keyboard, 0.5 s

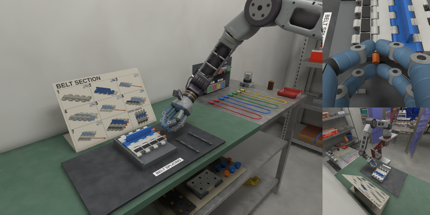R 11 408 750, -62 60 -51, -64 0 77, 0, tips 18 -7 146, 18 6 147, -18 7 146, -18 -6 146. Base. Camera 490, -1 39 92, 100 3 0

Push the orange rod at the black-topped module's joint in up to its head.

> a13 r89 w18 i2 l2 z84 thumb 0 -41 1 index 0 44 1 middle 0 43 1 ring 0 -44 1
